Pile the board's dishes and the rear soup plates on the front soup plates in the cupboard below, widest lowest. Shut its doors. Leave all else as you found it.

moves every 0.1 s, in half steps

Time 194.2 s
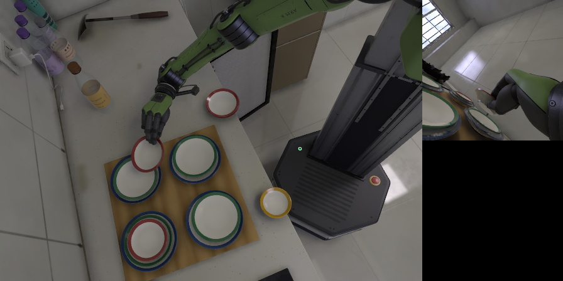C564 R434691339477554419485416449000t516541623i518555625m506552625r489543556e499640390

R568482567510466499500
R570482568511466497500
R570482568511468497500
R569482565510468499500
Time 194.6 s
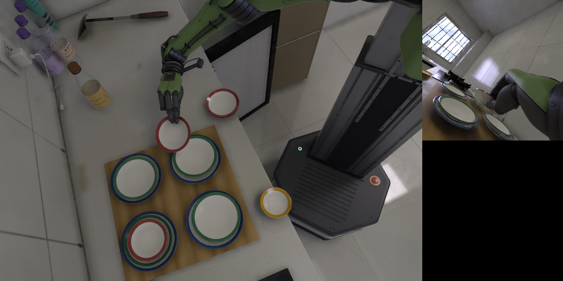C564 R451687355499561421500421439000t517541623i521555626m507552625r489543556e500632404

R571482566511468502500t500530485
R571482566511468502500
R571482566511468502500
R569482565511468502500
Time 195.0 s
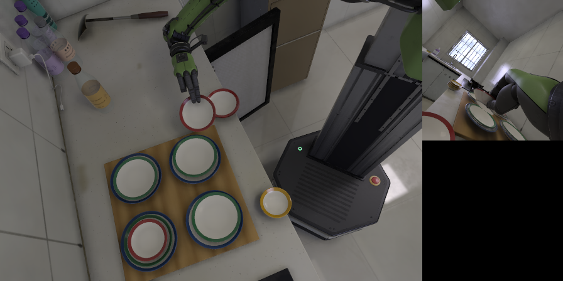C564 R464685368515567427514425435000t517541624i521555626m507552625r489543556e500622413

R565482563511470502500
R561484558510472503500
R552486546508476502500
R538490534506482501500
